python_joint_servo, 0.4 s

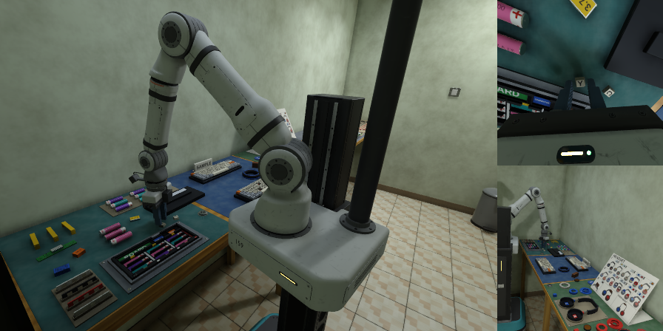R joints 68 40 124 -1 17 -12, 220 -394 29, -1 1 -100, -82 -57 0, 25. Torso joints 592. Base. Camera 529 336 523, -66 -66 -36, -71 70 3
arm.servo_j([1.183, 0.693, 2.156, -0.009, 0.305, -0.205])
arm.gripper.move(0.025)
torso.move(0.592)
base.move(0.000, 0.000, 0.000)

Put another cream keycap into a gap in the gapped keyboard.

arm.servo_j([1.184, 0.737, 2.150, -0.011, 0.266, -0.204])
